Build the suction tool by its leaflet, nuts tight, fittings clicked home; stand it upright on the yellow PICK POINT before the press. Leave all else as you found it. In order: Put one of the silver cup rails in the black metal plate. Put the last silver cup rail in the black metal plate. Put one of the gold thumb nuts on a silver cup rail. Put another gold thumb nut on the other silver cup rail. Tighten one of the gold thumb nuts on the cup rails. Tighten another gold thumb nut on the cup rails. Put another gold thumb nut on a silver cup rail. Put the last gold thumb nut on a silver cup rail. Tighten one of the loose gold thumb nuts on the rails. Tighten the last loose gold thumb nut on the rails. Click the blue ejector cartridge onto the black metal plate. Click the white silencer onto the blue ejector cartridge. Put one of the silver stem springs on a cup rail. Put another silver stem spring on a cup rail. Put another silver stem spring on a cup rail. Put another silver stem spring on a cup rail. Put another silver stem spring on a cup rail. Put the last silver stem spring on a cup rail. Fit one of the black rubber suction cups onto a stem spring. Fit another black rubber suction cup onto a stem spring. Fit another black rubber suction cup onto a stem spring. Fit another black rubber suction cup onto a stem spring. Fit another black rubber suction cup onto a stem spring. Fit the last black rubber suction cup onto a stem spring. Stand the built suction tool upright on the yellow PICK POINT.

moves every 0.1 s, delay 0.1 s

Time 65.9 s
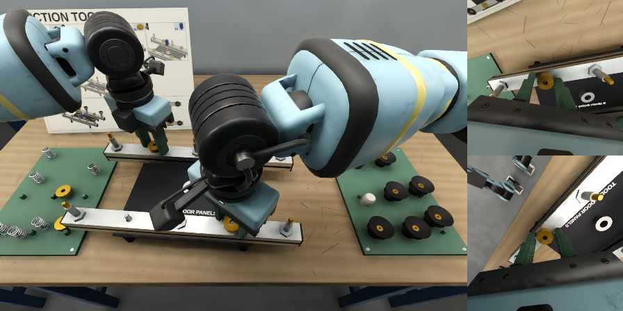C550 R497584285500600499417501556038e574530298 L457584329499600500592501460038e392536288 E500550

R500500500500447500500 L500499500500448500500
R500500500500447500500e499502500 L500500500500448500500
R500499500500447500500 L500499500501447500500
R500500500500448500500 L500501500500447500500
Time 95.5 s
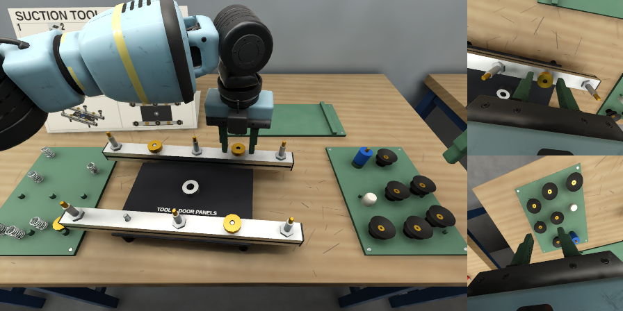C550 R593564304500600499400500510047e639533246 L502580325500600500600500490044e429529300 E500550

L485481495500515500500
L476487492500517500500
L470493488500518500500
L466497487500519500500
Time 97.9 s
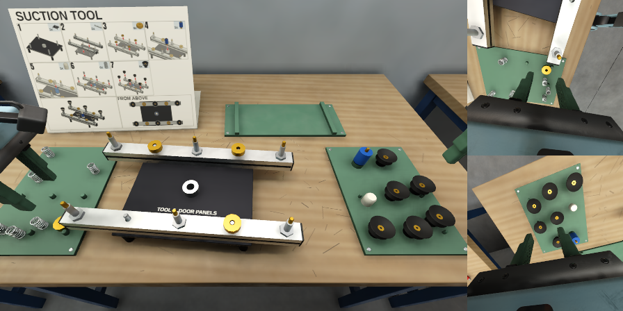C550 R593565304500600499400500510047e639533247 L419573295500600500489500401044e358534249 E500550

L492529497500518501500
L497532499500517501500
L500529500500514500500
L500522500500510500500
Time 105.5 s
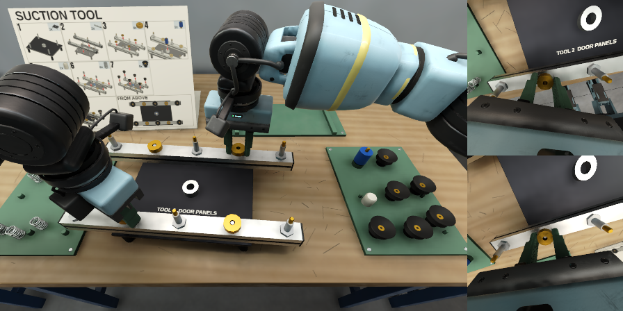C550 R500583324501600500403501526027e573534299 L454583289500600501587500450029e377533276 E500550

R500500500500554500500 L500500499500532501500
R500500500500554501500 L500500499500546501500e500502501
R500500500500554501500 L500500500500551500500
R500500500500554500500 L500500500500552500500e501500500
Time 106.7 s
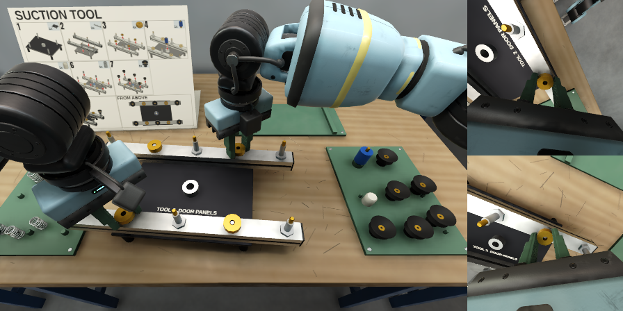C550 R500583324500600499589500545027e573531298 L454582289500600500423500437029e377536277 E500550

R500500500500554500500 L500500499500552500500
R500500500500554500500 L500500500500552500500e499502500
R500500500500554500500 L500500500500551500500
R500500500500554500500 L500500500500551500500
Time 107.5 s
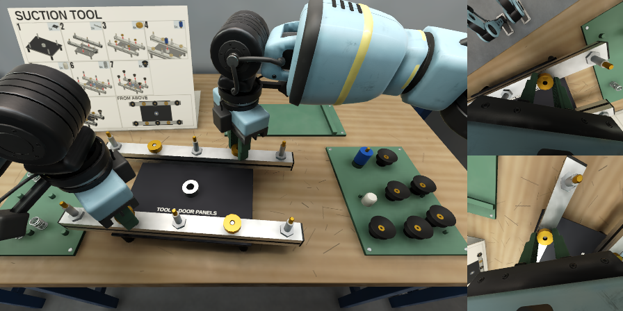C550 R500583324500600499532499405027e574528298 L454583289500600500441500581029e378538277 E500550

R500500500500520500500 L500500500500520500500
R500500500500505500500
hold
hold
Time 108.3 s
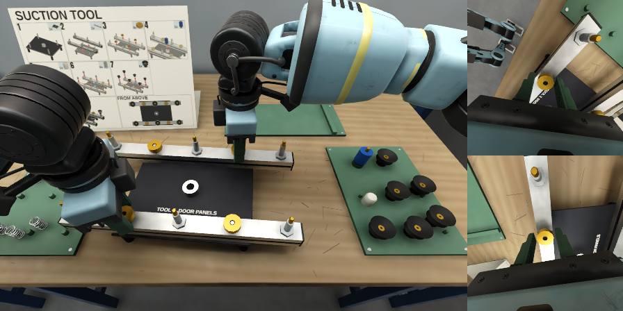C550 R500583324500600499504499400038e574528298 L454583289500600500465500594038e378539277 E500550

R500500500500488500500 L500500500500489500500
R500500500500467500500 L500500500500470500500e501495500
R500500500500453500500 L500500500500456500500
R500500501500449500500 L500500500500452500500
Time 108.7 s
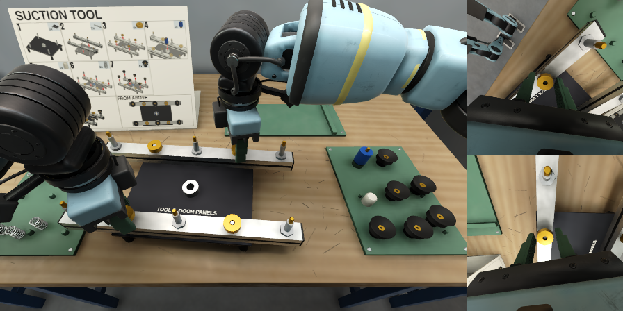C550 R500583324500600499526499404038e574528298 L454583289500600500447500585038e378538277 E500550

R500500501500448500500 L500500500500451500500
R500500500500447500500 L500500500500451500500e501495500
R500500499500447500500 L500500500500451500500
R500500499501447500500 L500500500500451500500
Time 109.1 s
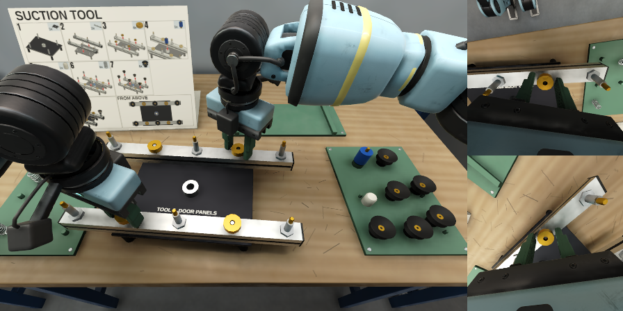C550 R500583325500600499586499449038e573530298 L454583289500600500404500528038e378537277 E500550

R500500500501447500500 L500500500500451500500
R500500501500448500500 L500500500500451500500
R500500500500448500500 L500500500500452500500e501496500
R500500500500448500500 L500500500500452500500
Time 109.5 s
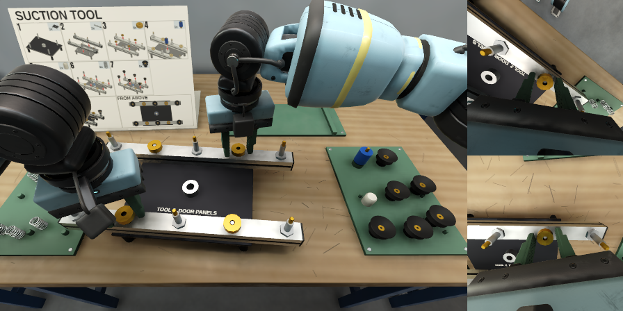C550 R500583325500600499594500535038e574532298 L454583289500600500414500449038e377536277 E500550

R500500500500447500500 L500500500500451500500
R500500500500447500500 L500500500500451500500
R500500500500447500500e500498500 L500500500500451500500e501496500
R500500500500448500500 L500500500500452500500
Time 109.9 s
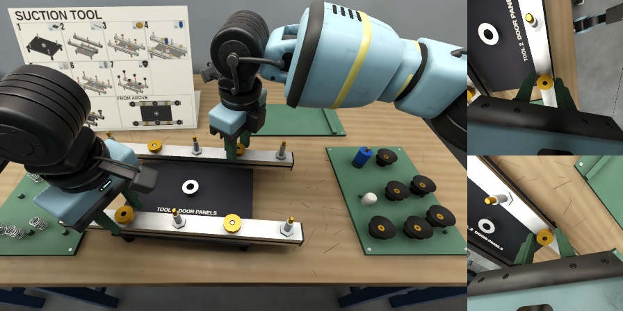C550 R500583324500600499541501591038e574532298 L454583289500600500470500405038e377535277 E500550

R500500500500448500500 L500500500500452500500
R500501500500448500500 L500500500500451500500e501495500
R500500500500447500500 L500500500500451500500
R500499500500447500500 L500500500500451500500
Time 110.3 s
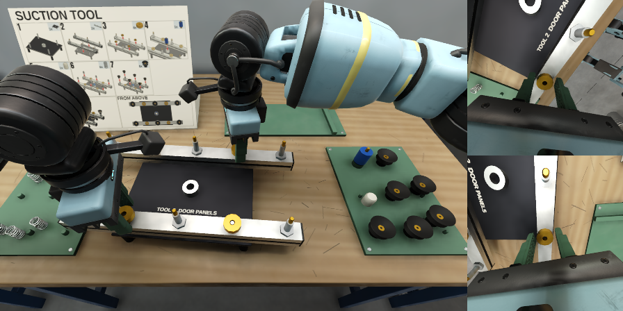C550 R500583324500600499475501597038e574532299 L454583289499600500532501405038e377534277 E500550

R500500500500448500500 L500500500500451499500
R500500500500448500500 L500500500500451499500
R500500500500447500500 L500500500500452500500e501495500
R500500500500447500500 L500500500500452500500
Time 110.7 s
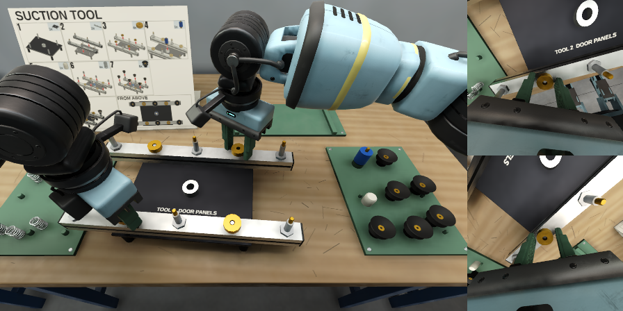C550 R500583324500600499414500550038e573534299 L454583289500600501587500451038e377534277 E500550

R500500500500448500500 L500500500500451500500
R500500500500448500500 L500500500500451500500
R500500500500447500500 L500500500500451500500e501494500
R500500500500447500500 L500500500500451500500
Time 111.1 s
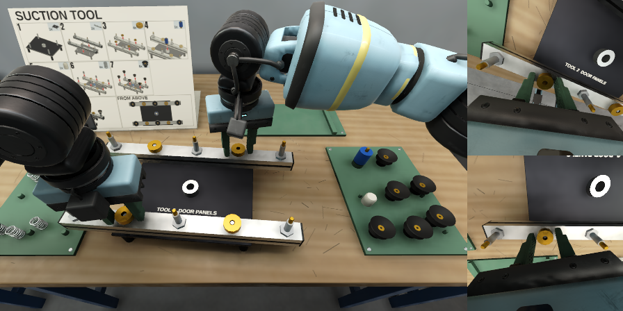C550 R500583324500600499406500465038e573534299 L454583289499600501595500530038e377532277 E500550

R500500500500459500500 L500500500500462499500
R500500500500480500500 L500500500500482499500
hold
R500500500
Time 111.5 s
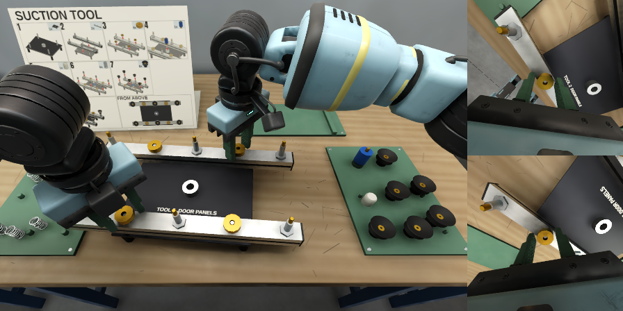C550 R500583324500600499432499426038e573535299 L454583289500600501574500568038e377531276 E500550

hold
R500500500501500500462 L500500500500500500462
hold
hold
hold
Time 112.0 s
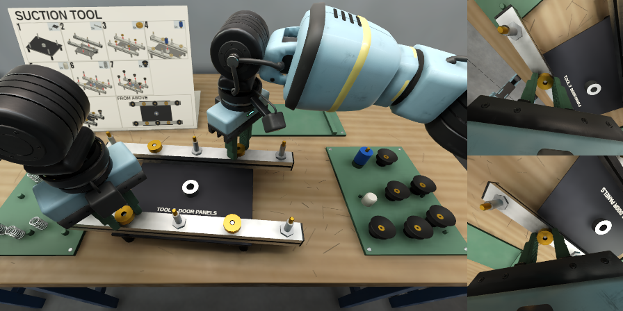C550 R500583324500600500433500426027e574535299 L454583289500600501573500568027e377531276 E500550

R500500500500512500500
R500500500500533500500
R500500500500548500500e499495500 L500500500500512500500
R500500500500552500500 L500500500500532500500
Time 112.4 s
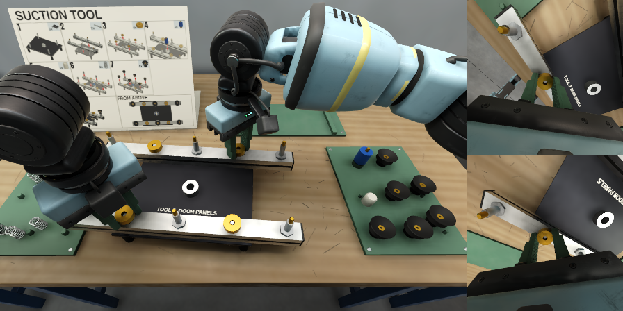C550 R500583324500600500418500443027e573535299 L454583289500600501573500568027e377531276 E500550

R500500500500552500500 L500500500500547500500
R500500500500553500500 L500500500500552501500
R500500500500553501500 L500500500500553501500e500500501
R500500500500553501500 L500500500500553500500
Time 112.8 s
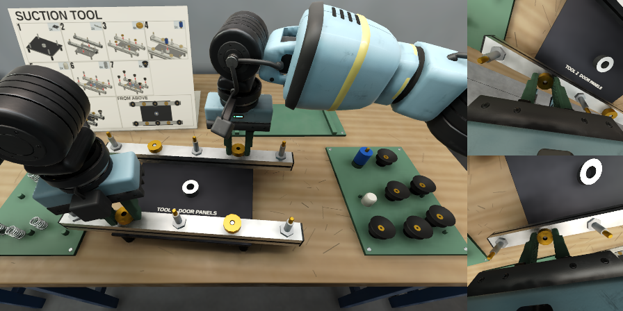C550 R500583324500600500402501517027e573534299 L454583289500600500599500514027e377533277 E500550

R500500500500553500500 L500500500500552500500
R500500500500552500500 L501500500500552501500
R500500500500552501500 L501500500500553500500e500502501
R500500500500553501500e501497500 L501500500500553500500
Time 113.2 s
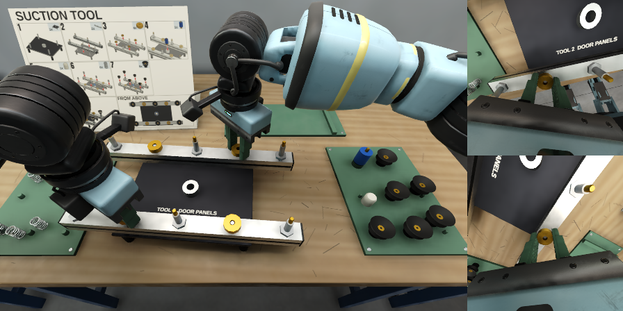C550 R500583324501600499442501582027e573534299 L454583289500600500580500440027e377534277 E500550

R500500500500553500500 L501500500501552500500
R500500500500552500500 L501500500500552500500
R500500500500553500500 L501500500500553500500e499500500
R500500500500553500500 L501500500500553500500
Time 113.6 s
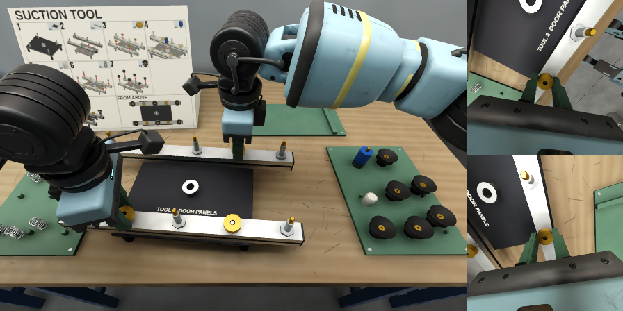C550 R500583324500600499527501596027e574532298 L453583289499600500505500400027e377535277 E500550

R500500500500553500500 L501500499500553500500
R500500501500552500500 L501500499500553500500
R500500501501552500500e499496500 L501500499500553500500
R500500501501553500500 L501500499500552500500
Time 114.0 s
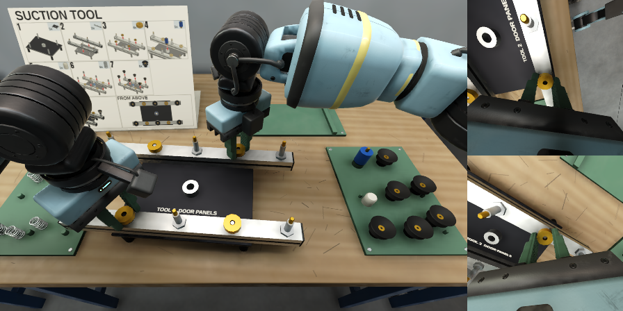C550 R500583324500600499582501557027e574532298 L453583289499600500440500420027e378536277 E500550

R500500501500553500500 L501500499500552500500e499501500
R500500501500553500500 L501500499500553500500
R500500501501553500500e501494499 L501500499500553500500
R500500501500553500500 L501500499500553500500
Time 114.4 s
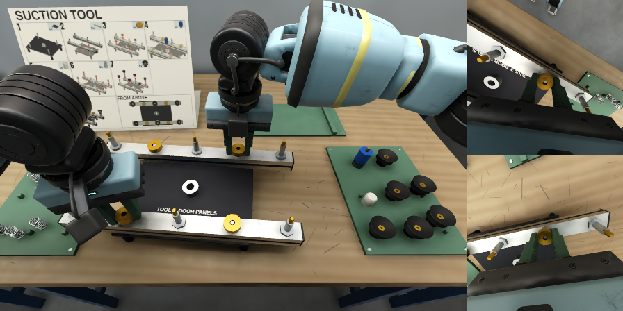C550 R500583324500600499598500482027e574531298 L454583290499600501401499486027e378537277 E500550

R500500501500552500500 L500500499500553500500
R500500501500552500500 L500500499500552500500e500501500
R500500501500553500500 L500500499500552500500
R500500501500553500500 L500500499500553500500
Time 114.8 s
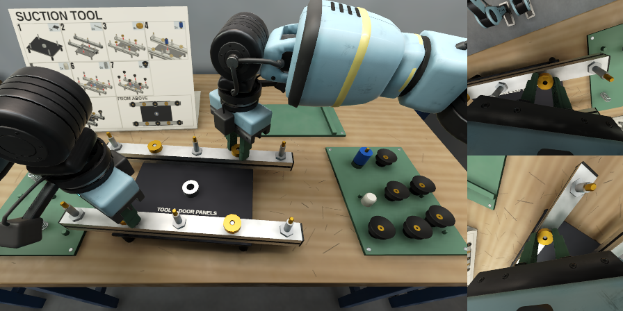C550 R500583324500600499557499418027e573529298 L454583290500600501420499560027e378538277 E500550

R500500501500541500500 L500500499500542500500
R500500500500520500500 L500500499500520500500
L500500499500505500500
hold
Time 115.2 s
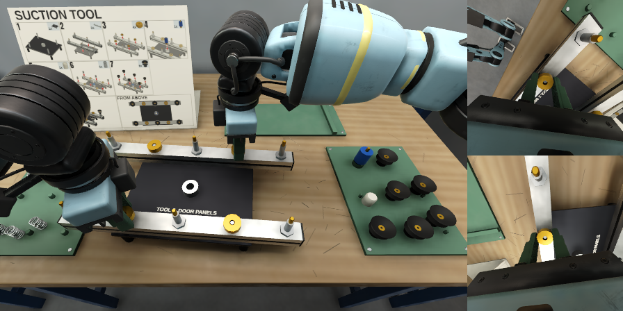C550 R500583324500600499504499400027e574529298 L454583289500600501465499594027e378539277 E500550

R500500500500500500500
R500500500500500500511 L500500499500500500511
hold
hold
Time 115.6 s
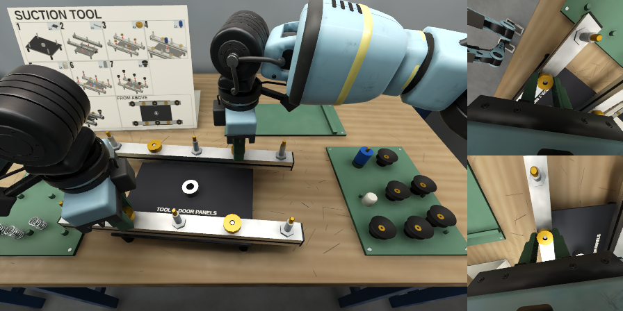C550 R500583324500600499504499400034e574529298 L454583289500600501465499594030e378539277 E500550

hold
R500500500500488500500 L500500501500488500500e501496500
R500500500500468500500 L500500501500467500500
R500500500500453500500 L500500500500452500500
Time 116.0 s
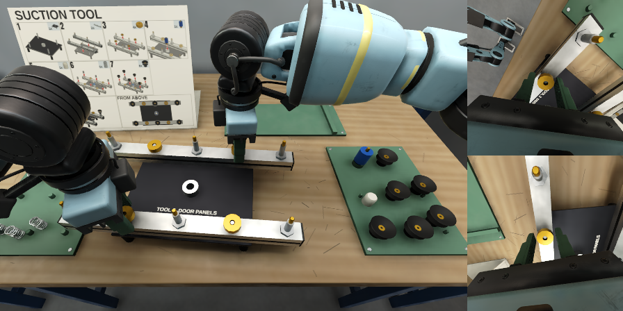C550 R500583324500600499510499401038e574529298 L454583289500600501459499591038e378538277 E500550

R500500500500448500500 L500500500500448500500
R500500500501447500500e500499500 L500500500500448500500e500495500
R500500500501448500500 L500500500500448500500
R500500500500448500500 L500500500500447500500
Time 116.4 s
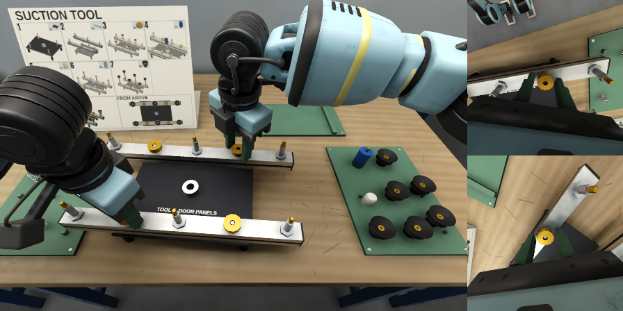C550 R500583324500600499575500434038e574530298 L454583289500600501408499540038e378537277 E500550

R500500500500448500500 L500500500500447500500
R500500500500447500500 L500500500500448500500e500496500
R500500500500447500500 L500500500500448500500
R500500500500448500500 L500500500500447500500
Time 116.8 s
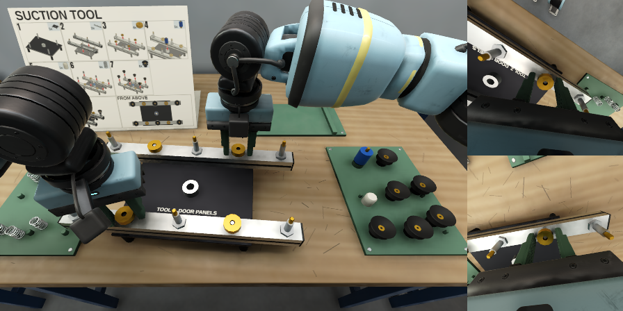C550 R500583324500600499600500506038e574531298 L454583289499600500407500463038e378536277 E500550

R500500500500448500500 L500500500500447499500e500497499
R500500500500447500500 L500500500500448499500
R500500500500447500500 L500500499500448500500
R500500500500447500500 L500500499500447500500e500496500
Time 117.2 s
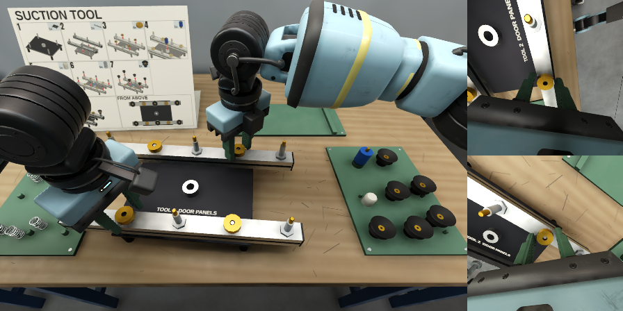C550 R500583324500600499567501575038e574532298 L454583289500600501460501408038e377535277 E500550

R500500500500448500500 L500500500500448500500
R500500500500448500500 L500500500499448500500
R500500500500447500500 L500500500499447500500
R500500500500447500500 L500500500500447500500e498496499
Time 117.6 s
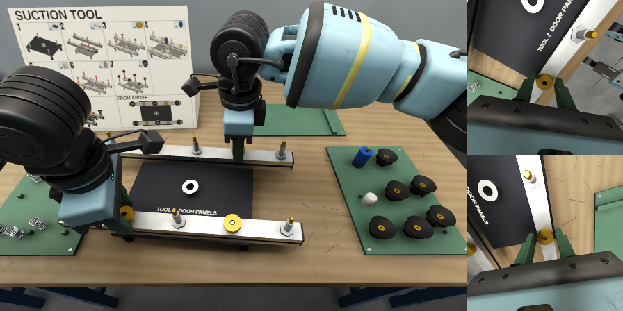C550 R500583324500600499495501600038e573533299 L454583289500600500536500407038e377534277 E500550

R500500500500448500500 L500500500500448500500
R500500500500448500500 L500500500500448500500
R500501500500447500500 L500500501500447500500
R500501500500447500500e500498500 L500500501500447500500e499495499
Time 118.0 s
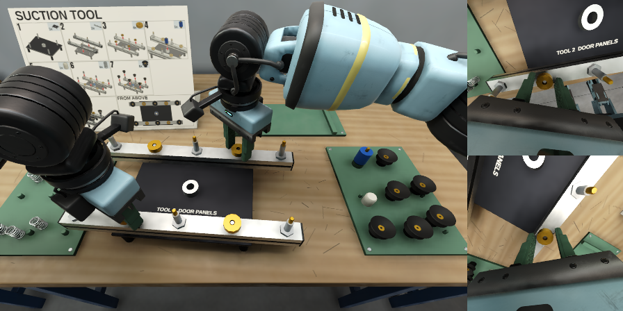C550 R500583324500600499426501567038e573534299 L454583289499600500592501460038e377533277 E500550

R500500500500448500500 L500500500500447500500
R500499500500448500500 L500499500500448500500
R500500500500447500500 L500500500500448500500
R500500500500447500500 L500500500500447500500e499495499
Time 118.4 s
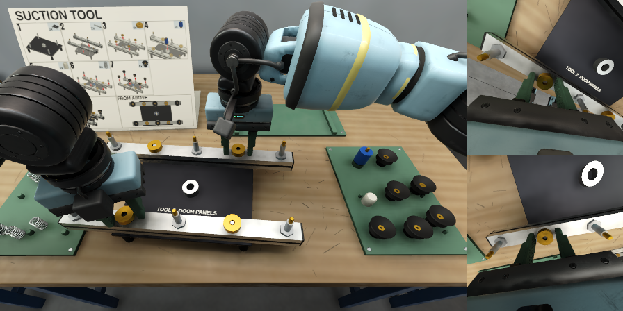C550 R500583324500600499400500494038e573534299 L454583289499600500593501537038e377532277 E500550

R500500500500448500500 L500500500500447500500
R500500500500460500500 L500500500501459500500
R500500500500480500500 L500500500500480500500
hold
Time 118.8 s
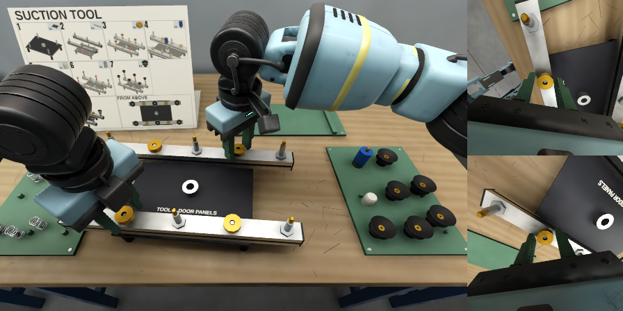C550 R500583324500600499431499428038e573534299 L454583289499600500543500591038e377531277 E500550

hold
hold
R500500500500500500462 L500500500500501500462
hold
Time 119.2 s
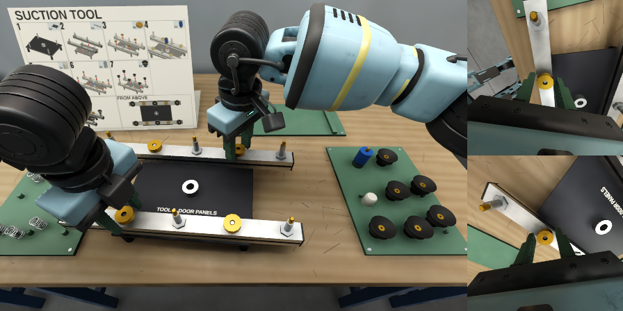C550 R500583324500600499432499427038e573534299 L454583289500600500541500591038e377531277 E500550

hold
hold
R500500500500512500500 L500500500500511500500
R500500500500533500500 L500500500501532500500
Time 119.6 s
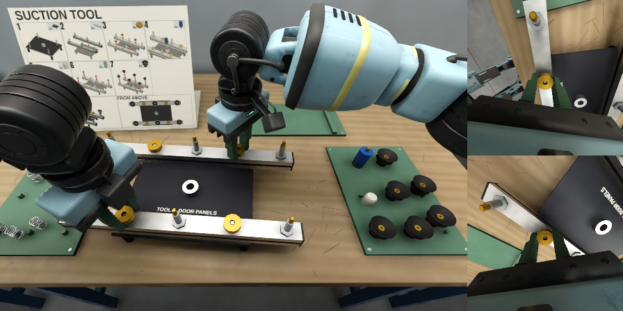C550 R500583324500600499432499427027e573534299 L454583289500600500542500591027e377531277 E500550

R500500500500547500500 L500500500501548500500e501500500
R500500500500552500500 L500500500500552500500
R500500500500553500500 L500500500500552500500
R500500500500553500500 L500500500500553500500
